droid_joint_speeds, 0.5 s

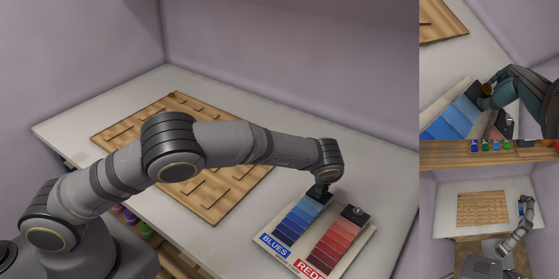R joints 53 49 24 73 11 32 -50, 560 -295 56, 0 0 -100, 100 1 0, 22, tips 12 15 104, 13 64 105, 6 36 63. Torso joints 514. Base. Camera -25 -444 651, 58 53 -62, 65 -76 -4

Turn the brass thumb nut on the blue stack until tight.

[0.17, -0.10, 0.08, 0.21, 0.05, -0.05, -0.13, 0.72, 0.000, 0.000, 0.000, 0.000, -0.002, 0.000, 0.000, 0.000, 0.000, 0.000, 0.000, 0.000, 0.000]
